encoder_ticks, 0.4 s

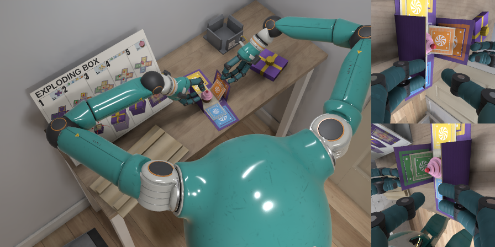R joints 117 74 -101 98 150 -54 97, 497 -109 890, -17 69 -70, 16 -68 -71, 16, tips 0 -19 145, 12 14 146, -12 14 146. L joints 89 67 -61 123 -95 46 -1, 464 10 885, 17 -69 -70, 16 -69 71, 19, tips 0 19 145, 12 -18 146, -12 -18 147. Torso joints 386. Base. Camera -316 280 2021, 50 -14 -85, -28 -96 0
3382,2890,903,3159,3753,1439,3157,16,0,-19,145,12,14,146,-12,14,146,3062,2809,1351,3448,963,2566,2036,19,0,19,145,12,-18,146,-12,-18,147,386,0,0,2048

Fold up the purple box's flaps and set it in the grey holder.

3380,2871,908,3188,3643,1474,3240,25,0,-19,146,12,24,148,-12,23,148,3111,2766,1302,3432,910,2627,2090,21,0,19,145,12,-19,148,-12,-17,147,387,0,0,2048
